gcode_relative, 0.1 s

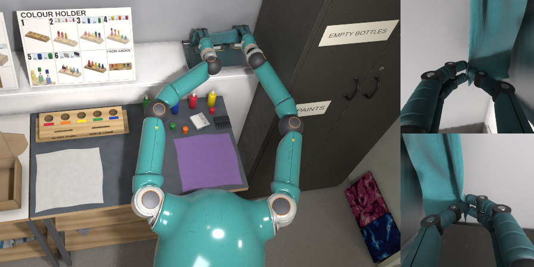R 904 -99 266, 95 23 -21, 21 4 98, 0, tips 0 -8 147, 12 5 148, -12 6 147. L 861 76 263, 96 20 -21, -21 -4 -98, 0, tips 0 9 146, 12 -8 148, -12 -6 147. Base. Camera -498 188 1526, 55 -8 -83, 2 -99 11

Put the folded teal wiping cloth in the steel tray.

T1 G91 G1 X-4.0 Y-0.9 Z-5.0 A-0.3 B1.5 C0.0 S0.0
T2 G91 G1 X-3.6 Y-0.5 Z-4.6 A-0.2 B1.5 C0.3 S0.0
